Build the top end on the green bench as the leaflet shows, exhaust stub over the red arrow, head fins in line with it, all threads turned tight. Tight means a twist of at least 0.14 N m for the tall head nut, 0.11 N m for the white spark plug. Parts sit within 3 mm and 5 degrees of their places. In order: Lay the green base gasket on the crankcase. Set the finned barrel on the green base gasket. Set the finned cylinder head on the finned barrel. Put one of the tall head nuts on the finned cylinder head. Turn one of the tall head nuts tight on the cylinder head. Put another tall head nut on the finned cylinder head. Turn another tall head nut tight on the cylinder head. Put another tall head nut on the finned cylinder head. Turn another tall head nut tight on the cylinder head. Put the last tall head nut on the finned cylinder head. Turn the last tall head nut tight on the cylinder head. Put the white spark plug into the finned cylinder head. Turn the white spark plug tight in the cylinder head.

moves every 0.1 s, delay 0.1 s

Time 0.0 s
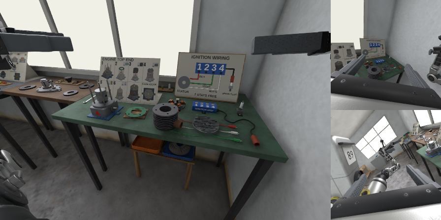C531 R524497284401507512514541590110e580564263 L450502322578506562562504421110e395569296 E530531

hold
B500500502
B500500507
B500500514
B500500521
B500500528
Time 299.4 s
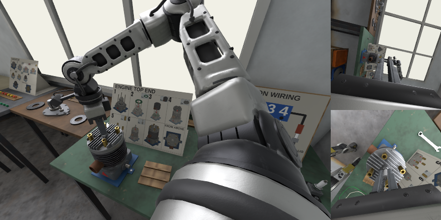C534 R443580333500600500458500591011e509497342 L369576229516500599500400500013e425583145 E440534

R500501500500555500500e501501501
R500501500500555500500e501502502
R500501500500556500500e501500500
R500501500500556500500e500498499
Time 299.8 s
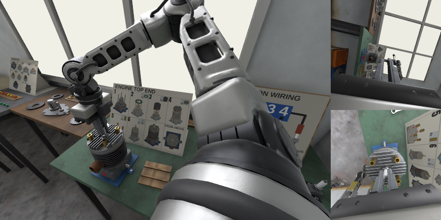C534 R443580333500600500537500593011e509497342 L369576229516500599500400500013e425583145 E440534

R500501500500556500500e500500500
R500501500500555500500e500500500
R500501500500555500500e501502501
R500501500500556500500
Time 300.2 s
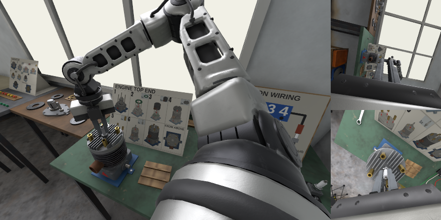C534 R443580333500600500593500536011e509497342 L369576229516500599500400500013e425583145 E440534

R500501500500556500500e501499500
R500501500500553500500e501500501
R500501501499551501500
R500500501500549501500
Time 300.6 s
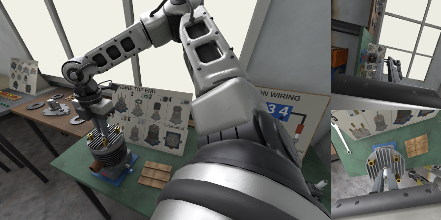C534 R443580333500600501591500459012e509497342 L369576229516500599500400500013e425583145 E440534

R500500500500545500500
R500500500500528500500
R500500500500512500500
hold
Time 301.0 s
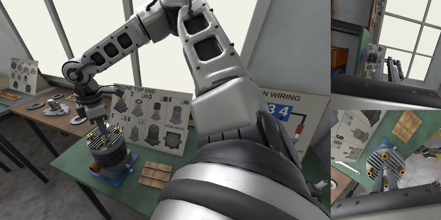C534 R443580333500600500553500415012e508493339 L369576229516500599500400500013e425583145 E440534

hold
R500500500500500500516
Re502503502
hold
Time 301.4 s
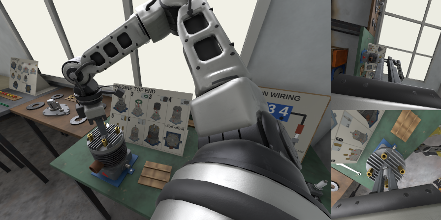C534 R443580333500600500551500414020e507493338 L369576229516500599500400500013e425583145 E440534

hold
R500499500
R500492500
R500483500
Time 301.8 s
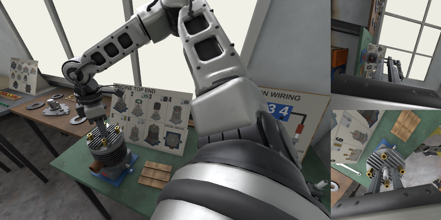C534 R443580333500600500551500414027e508493339 L369576229516500599500400500013e425583145 E440534

R499476500500500501500
R498474499501500502500
R491476495503500504500e506495498
R484481492505500507533e502499500
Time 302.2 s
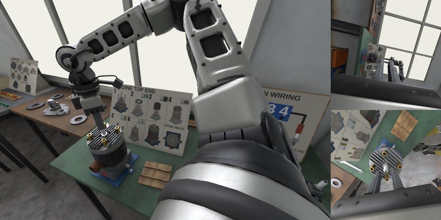C534 R443571333499600501551501414027e511490337 L369576229516500599500400500013e425583145 E440534

R480484494507500511500e502496498
R479483498509500514500e505492495
R480481502510500515500e507493496
R481482505510500515500
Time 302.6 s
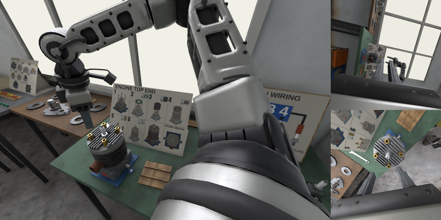C534 R435563331484598511550518415060e512488336 L369576229516500599500400500013e425583145 E440534

R485482511510500515500e510484487
R491483517510500514500e512472475
R498484520508500512500e514474475
R501487520506500510500e514483483
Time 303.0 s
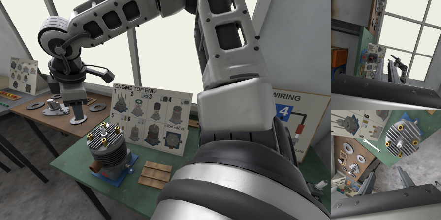C534 R429555336464590525544540419060e516481330 L369576229516500599500400500013e425583145 E440534

R502492517504500507500e511492491
R502495511503500504500e507496496
R501497505e503498498
R500499502
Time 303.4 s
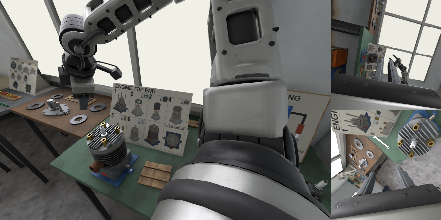C534 R429551342454583531539550423060e521476326 L369576229516500599500400500013e425583145 E440534

hold
hold
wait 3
R500501499
hold
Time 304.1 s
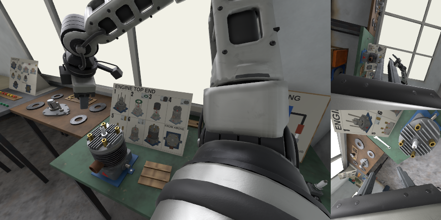C534 R429551343454583531539551423060e521476325 L369576229516500599500400500013e425583145 E440534

hold
hold
hold
hold
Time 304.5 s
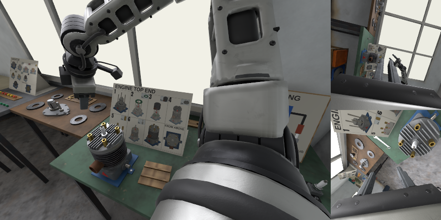C534 R429551343454583531539551423060e521476325 L369576229516500599500400500013e425583145 E440534

hold
hold
hold
hold
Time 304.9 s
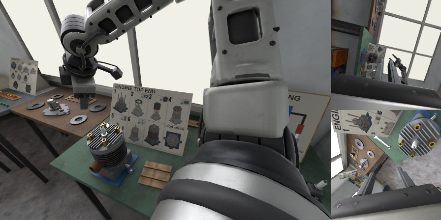C534 R429551343454583531539551423060e521476325 L369576229516500599500400500013e425583145 E440534

done
